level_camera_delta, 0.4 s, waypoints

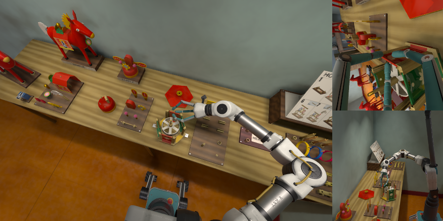R 47 807 350, -76 61 22, 36 68 -63, 24, tips 0 -18 200, 16 9 199, -16 9 199. Base. Camera 935, 0 91 41, 100 1 0

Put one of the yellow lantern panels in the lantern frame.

R546442516514490497499t500500500i501501501m500500500
